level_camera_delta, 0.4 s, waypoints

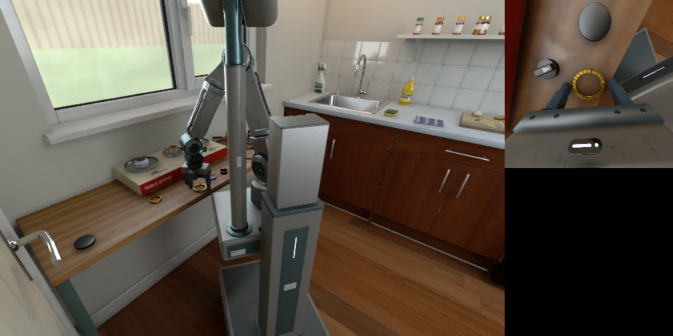R -229 590 899, 3 99 16, 98 1 -20, 74. Base. Camera 605, 0 48 88, 100 0 0

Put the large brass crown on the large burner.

R500500500500500500476 B500500500
